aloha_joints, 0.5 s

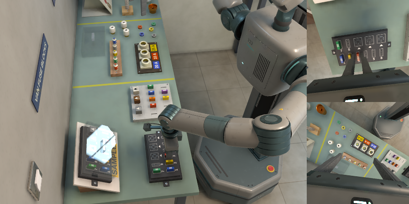R joints -3 116 18 103 119 -98 19, 436 -540 300, 0 0 -100, 0 100 0, 128. L joints 111 25 -122 97 -73 66 42, 625 131 48, 0 0 -100, -35 -94 0, 22. Torso joints 641. Camera 968 679 1174, -29 -57 -77, -89 46 -1
[1.936, 0.439, -2.124, 1.689, -1.267, 1.159, 0.734, 0.17, -0.044, 2.023, 0.310, 1.789, 2.072, -1.702, 0.333, 1.00, 0.641]

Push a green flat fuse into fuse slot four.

[2.009, 0.400, -2.095, 1.688, -1.188, 1.208, 0.749, 0.17, -0.043, 2.021, 0.309, 1.789, 2.071, -1.702, 0.332, 1.00, 0.641]
